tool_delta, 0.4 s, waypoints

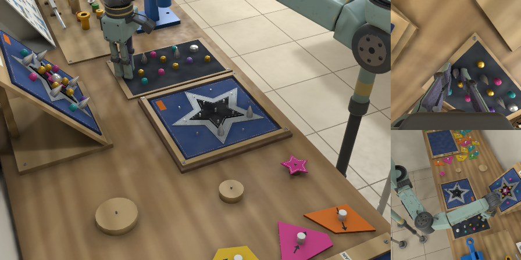R -179 660 1009, 0 100 0, 36 0 93, 21. Base. Camera 681, -1 65 76, 100 2 0

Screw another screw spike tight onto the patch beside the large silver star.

R500500500500500500487 B500500500
